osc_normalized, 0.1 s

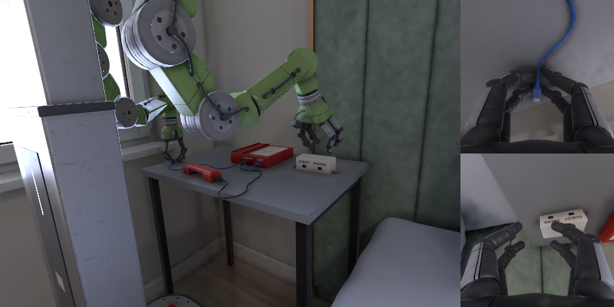R 490 -284 831, 41 -9 -91, 20 98 0, 46, tips 19 -31 147, 18 31 146, -18 31 147, -18 -31 147. L 381 326 735, 0 -1 -100, -90 44 0, 14, tips 18 15 147, 18 -15 147, -18 -15 146, -18 16 146. Base. Camera -278 -592 1007, 72 65 -23, 66 -75 -7

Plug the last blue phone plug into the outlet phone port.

[0.000, 0.000, 0.000, 0.000, 0.000, 0.000, 0.28, 0.000, 0.000, 0.000, 0.000, 0.000, 0.000, 0.000, 0.000, 0.000, 0.000, 0.000, 0.000, 0.000, 0.000, 0.000, 0.000, 0.000, 0.000, 0.93, 0.000, -0.010, 0.000, 0.000, 0.008, 0.000, 0.000, 0.000, 0.000, 0.000, -0.009, 0.000, 0.000, 0.000, 0.000]
